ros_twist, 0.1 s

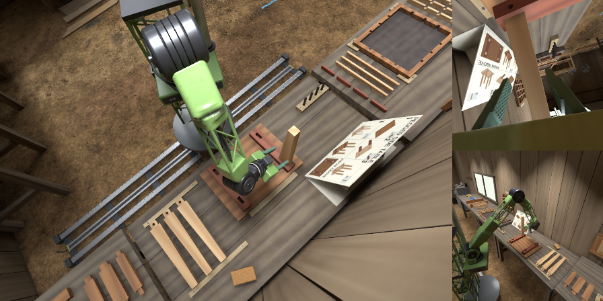R 693 341 230, -35 77 -54, -92 -38 5, 65. Base. Camera 993 157 1157, -39 -2 -92, 25 96 -13

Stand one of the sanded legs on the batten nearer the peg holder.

twist: {linear: {x: 0.080, y: -0.146, z: -0.011}, angular: {x: -0.51, y: 0.20, z: -0.39}}
gripper: {position: 0.065}
cmd_vel: {linear: {x: 0.000, y: 0.000}, angular: {z: 0.00}}
